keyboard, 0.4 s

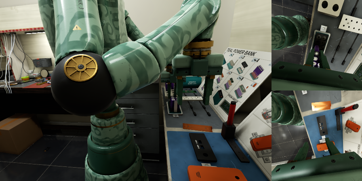R 146 163 357, 0 100 0, 99 0 -14, 57. L 164 266 651, 0 100 1, 99 1 -14, 17. Base. Camera 338, -2 33 94, 100 6 0

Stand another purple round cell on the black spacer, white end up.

L> f1 s1 z15
